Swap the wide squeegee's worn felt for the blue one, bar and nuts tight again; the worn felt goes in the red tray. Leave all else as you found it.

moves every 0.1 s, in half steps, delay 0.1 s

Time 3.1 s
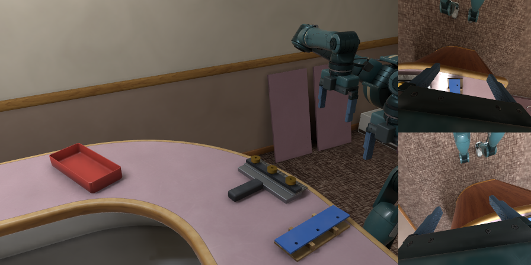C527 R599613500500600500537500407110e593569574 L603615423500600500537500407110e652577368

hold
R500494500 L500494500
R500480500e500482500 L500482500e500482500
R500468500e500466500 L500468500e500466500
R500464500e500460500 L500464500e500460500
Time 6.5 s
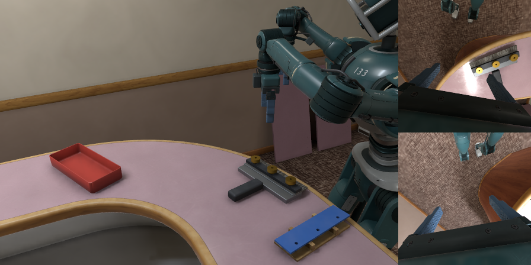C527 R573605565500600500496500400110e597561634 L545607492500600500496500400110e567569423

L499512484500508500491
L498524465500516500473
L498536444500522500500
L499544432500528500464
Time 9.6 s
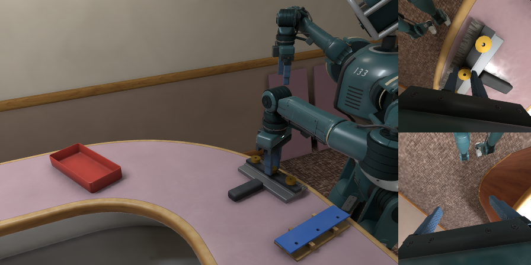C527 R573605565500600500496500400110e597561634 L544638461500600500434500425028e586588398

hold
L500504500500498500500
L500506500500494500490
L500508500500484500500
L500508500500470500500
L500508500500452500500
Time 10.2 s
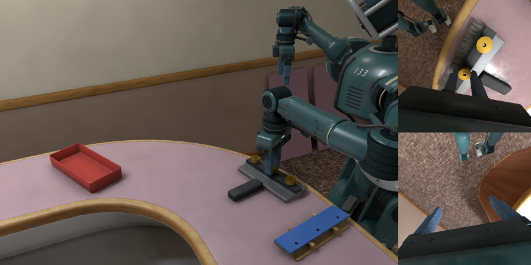C527 R573605565500600500496500400110e597561634 L544638461499600500444500417028e586588398

L500508500500442500500
L500508500500460500500
hold
hold
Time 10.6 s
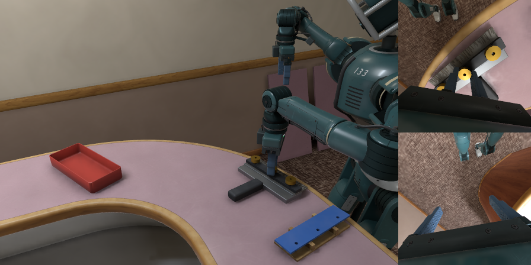C527 R573605565500600500496500400110e597562634 L544638461499600500469500405028e585588398

L500500500
hold
hold
hold
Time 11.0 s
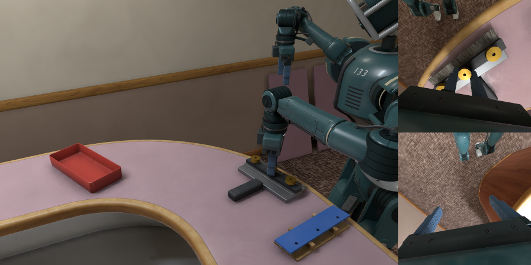C527 R573605565500600500496500400110e597562634 L544638461499600500469500405028e586588398

L500504500502450499505
L502506499501402498500
L502506499501386498500
L502506499501384498500e499496502
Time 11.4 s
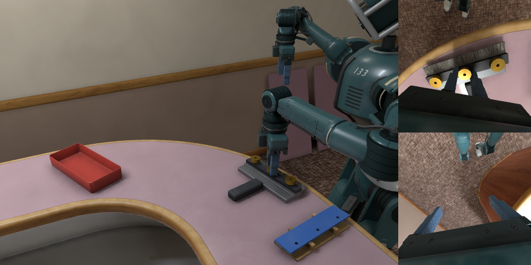C527 R573605565500600500496500400110e597561634 L544638460500600500526500403028e585589398

L502506501500384500500
L502504501500384500500
L502504501501384498500
L502504501502384499500e502494499
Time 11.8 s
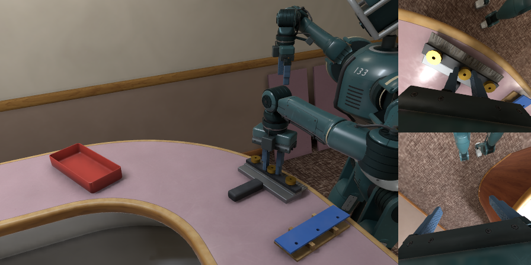C527 R573605565500600500496500400110e597561634 L545638460500600500591500458028e585588398

L502504501502382499500
L501504502502388499500
L501502502501416498500
L501502502501446498500
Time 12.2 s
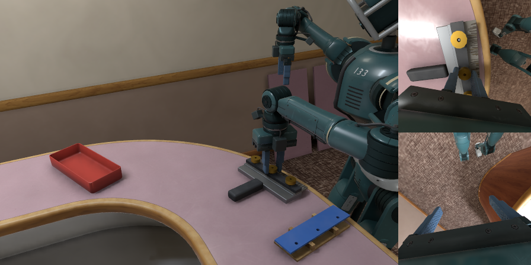C527 R573605565500600500496500400110e597561634 L545638460500600500592500539028e585587398

L501502502500458500500
L501502502500460500500
L501502502500462500500
L501502502500456500500
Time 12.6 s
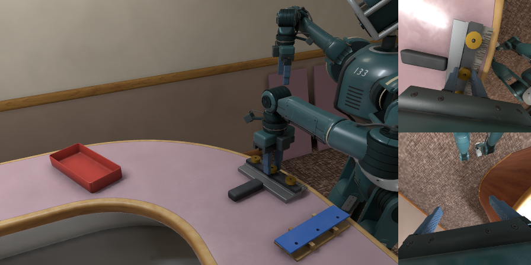C527 R573605565500600500496500400110e597561634 L545638460500600500576500564028e585587398

L501502502502430499500e502494499
L501502502502400499500
L501500502502386499500
L501500502502386499500
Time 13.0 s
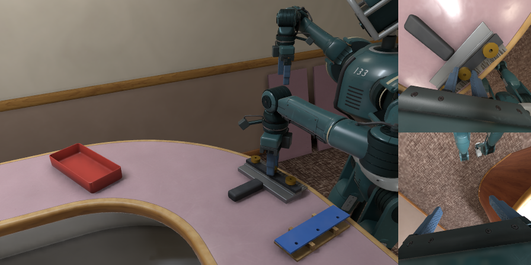C527 R573605565500600500496500400110e597561634 L545638460500600500512500599028e586587398

L501500502502384499500e502494499
L500500500502384499500
L500500500502384499500
L500500500502384499500
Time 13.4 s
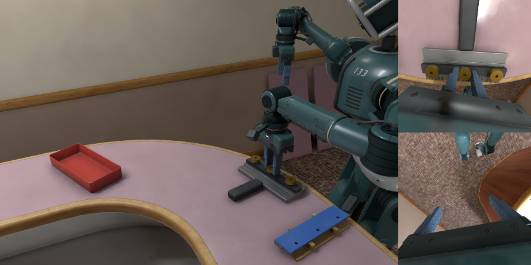C527 R573605565500600500496500400110e597562634 L545638461500600500439500580028e586586398

L500498500502384499500e502494499
L500498500502388499500
L500498500500408500500
L500498500500432500500
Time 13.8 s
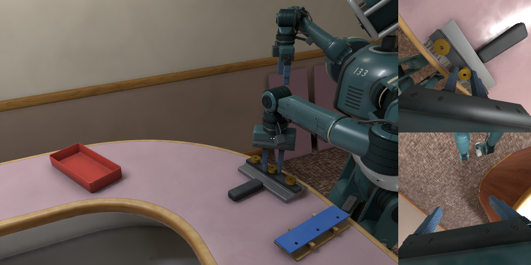C527 R573605565500600500496500400110e597561634 L545638461500600501401500511028e586585398

L500498500500454500500
L500498500500472500512
L500496500500488500500
hold
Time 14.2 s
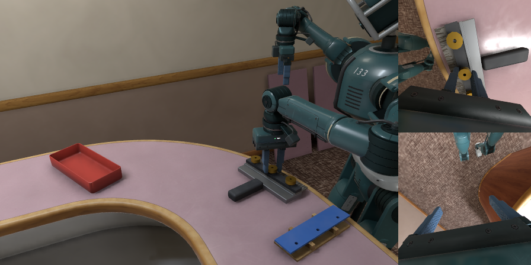C527 R573605565500600500496500400110e597561634 L545637461500600500401500487037e586585398

L500500500
L500502500500506500500
L500502500500532500500
L502500499500564500500e502496499
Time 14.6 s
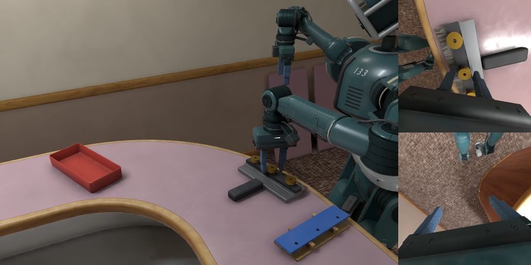C527 R573605565500600500496500400110e597561634 L545637461500600501400500498040e586585398

L502500499500588500500
L500500500500604500500
L500500500500610500500
L500500500498610501500
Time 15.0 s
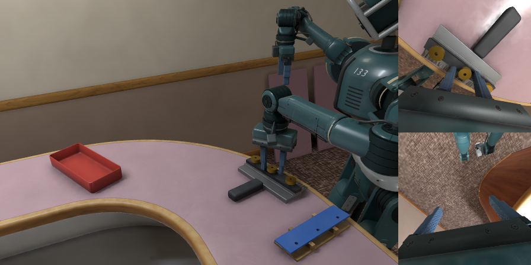C527 R573605565500600500496500400110e597562634 L545637460500600501433500574040e586586398

L500500500498610501500e498500501
L500500500500610500500
L500500500501612502500
L500500500501612502500e502498499
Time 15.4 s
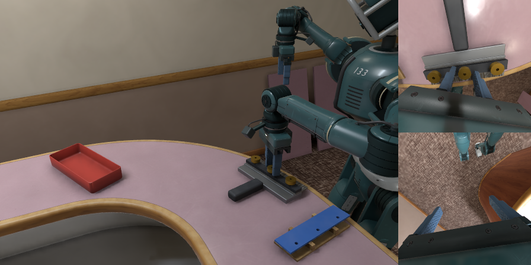C527 R573605565500600500496500400110e597561634 L545637460500600500500500600040e586587398

L500500500500610500500
L498500501500610500500
L500500500500610500500
L500500500500610500500
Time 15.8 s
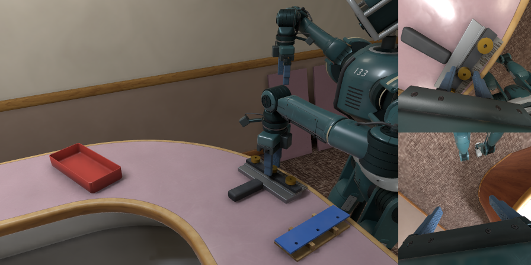C527 R573605565500600500496500400110e597562634 L545637461501600501581499558040e586587398

L500500500498612501500e498500501
L500500500499612502500
L500500500501610502500
L500500500500610500500
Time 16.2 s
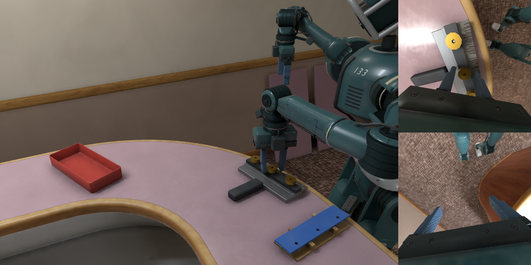C527 R573605565500600500496500400110e597561634 L545637460500600500597500478040e586588398

L500500500500610500500e499498502
L500500500500610500500
L500500500498610501500
L500500500498610501500
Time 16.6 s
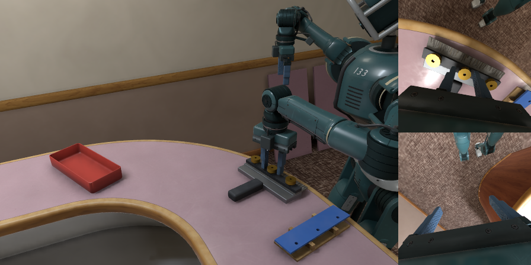C527 R573605565500600500496500400110e597561634 L545637460500600500557500418040e585588398

L500500500500612500500
L500500500500608500500e503498497
L500500500500596500500
L500500500500578500484
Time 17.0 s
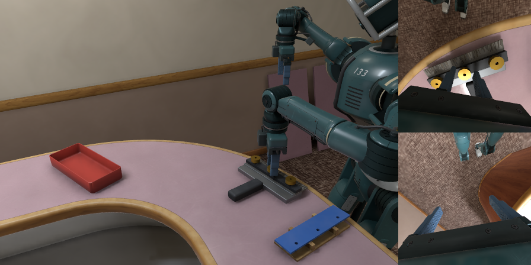C527 R573605565500600500496500400110e597562634 L545637461500600500474500403040e586588398

L500500500500546500500
hold
L500500500500502500500
hold
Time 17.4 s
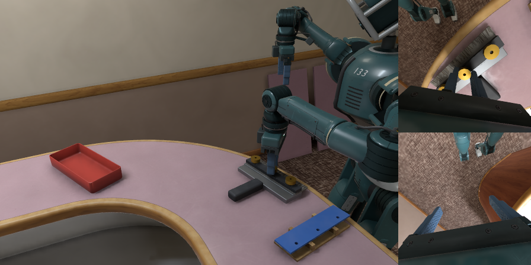C527 R573605565500600500496500400110e597562634 L545637460500600500461500408027e586589398

hold
L500500500500450500496
L500500500500400500500
L500500500500384500500e499492502
L500500500500384500500
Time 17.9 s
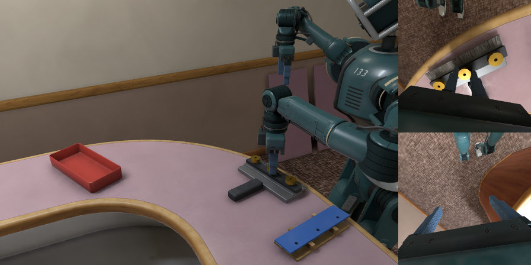C527 R573605565500600500496500400110e597562634 L545637461500600500519500402027e585588398

L500500500500382500500
L500500500502382499500
L500500500502382499500e502492499
L500500500502382499500
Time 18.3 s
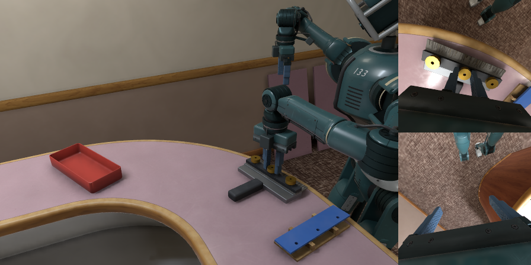C527 R573605565500600500496500400110e597562634 L545637461500600500583500444027e585587398

L500500500499382498500
L502500499499382498500
L502500499500384500500
L502500499500384500500e502492499
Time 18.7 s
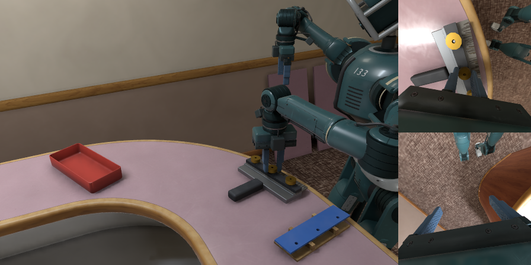C527 R573605565500600500496500400110e597562634 L545637461501600500595499530027e585587398

L502500499502382499500
L502500499502382499500
L502500499500384500500
L502500499501382498500
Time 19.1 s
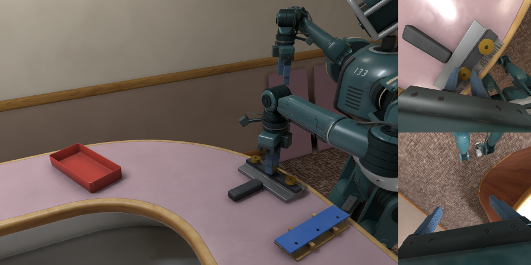C527 R573605565500600500496500400110e597562634 L544637461500600500526500597027e586586398

L502500499501382498500e502492499
L502500499500382500500
L502500501500382500500
L501500502502384499500
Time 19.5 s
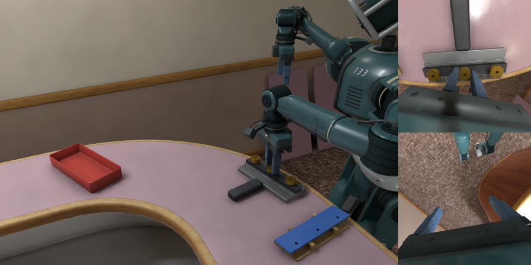C527 R573605565500600500496500400110e597561634 L545637460500600500441500580027e586585398

L501500502502384499500
L500500500502386499500e502494499
L500500500502406499500
L500500500500430500500
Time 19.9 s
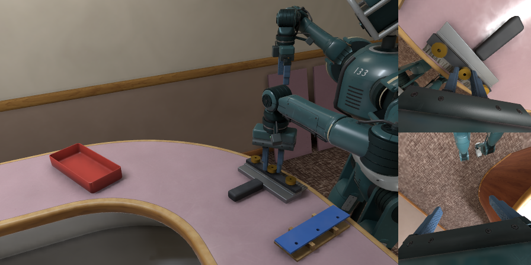C527 R573605565500600500496500400110e597561634 L545637460500600501402500519027e586585398

L500500500500454500500
L501500502500472500513
hold
hold
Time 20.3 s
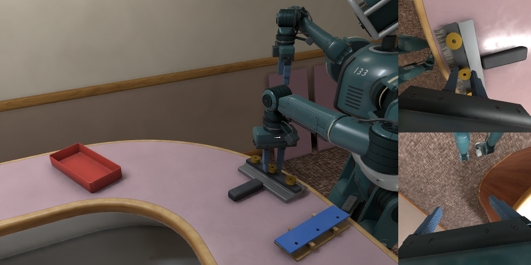C527 R573605565500600500496500400110e597561634 L545637461500600500401500488037e586585398

L500500500500500500500
L499500498500504500500
L499500498500532500500
L500500500500564500500
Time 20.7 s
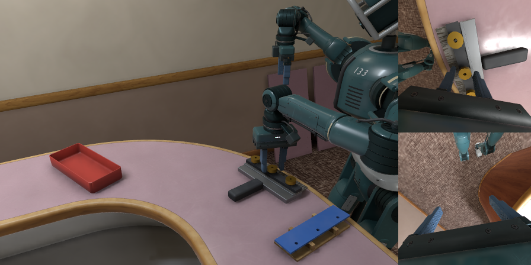C527 R573605565500600500496500400110e597561634 L545637461500600500400500498040e586585398

L500500500500590500500
L500500500500604500500e499498502
L500500500500608500500
L500500500500610500500
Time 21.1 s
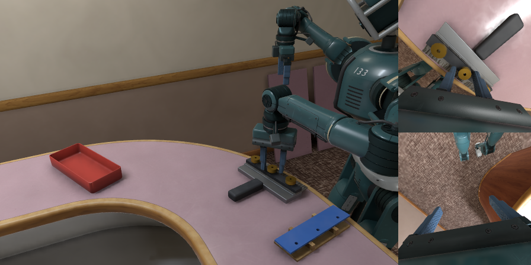C527 R573605565500600500496500400110e597562634 L545637461500600501425500566040e586585398

L500500500500612500500
L500500500501610502500e499500502
L500500500501610502500
L500500500499612502500
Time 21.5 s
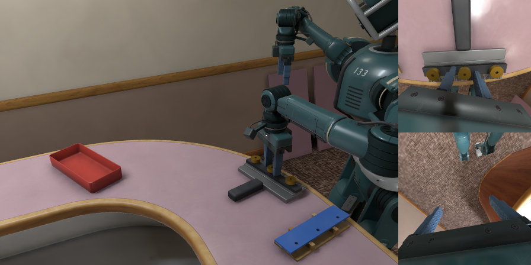C527 R573605565500600500496500400110e597561634 L545637461501600501500499600040e586586398

L500500500498612501500
L500500500500610500500e500498500
L500502500500610500500
L502500499500610500500
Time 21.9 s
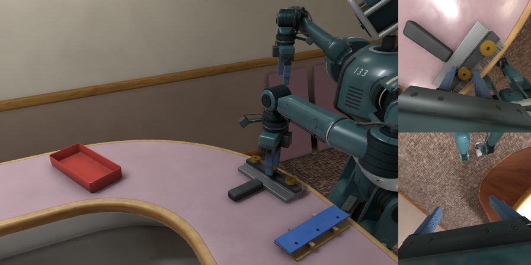C527 R573605565500600500496500400110e597561634 L545637461501600500575499566040e586587398

L500500500500610500500
L500500500500610500500
L500500500501612502500e502496499
L500500500501612502500
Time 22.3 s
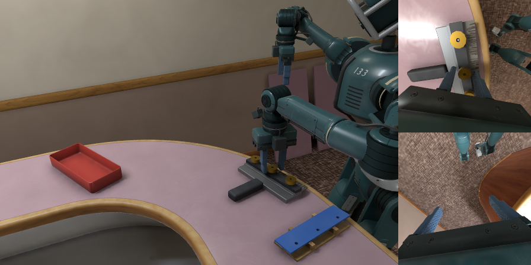C527 R573605565500600500496500400110e597561634 L545637461500600500599500488040e586587398

L500498500498610501500
L500500500498610501500
L500500500500610500500
L500502500500610500500
